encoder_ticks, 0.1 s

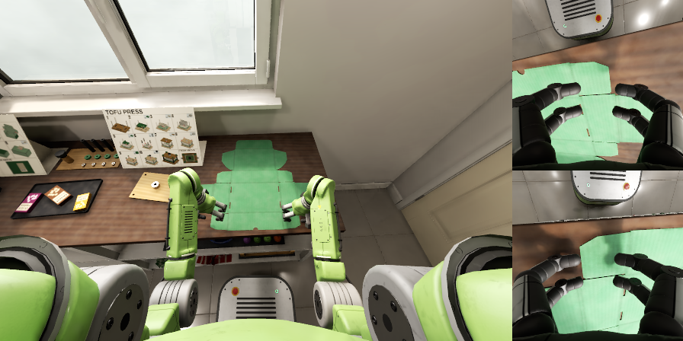R joints 3 -27 46 86 142 132 40, 397 -169 11, 0 17 -98, -2 98 17, 43, tips 18 -29 131, 18 30 130, -18 30 130, -18 -29 130. L joints 4 -28 49 91 129 149 19, 390 180 54, -1 -16 -99, 17 97 -16, 44, tips 18 30 131, 18 -30 130, -18 -30 130, -18 30 130. Torso joints 728. Base. Head 0 54. Camera 105 0 765, 59 0 -81, 0 -100 0
2079,1738,2574,3021,3661,3553,2507,43,18,-29,131,18,30,130,-18,30,130,-18,-29,130,2093,1735,2601,3085,3513,3742,2266,44,18,30,131,18,-30,130,-18,-30,130,-18,30,130,728,0,0,2048,2047,2663

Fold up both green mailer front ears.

2079,1737,2574,3021,3661,3553,2507,44,18,-30,130,18,30,130,-18,30,130,-18,-29,130,2101,1764,2515,3122,3568,3685,2395,44,18,29,130,18,-29,131,-18,-29,131,-18,29,131,728,0,0,2048,2047,2663
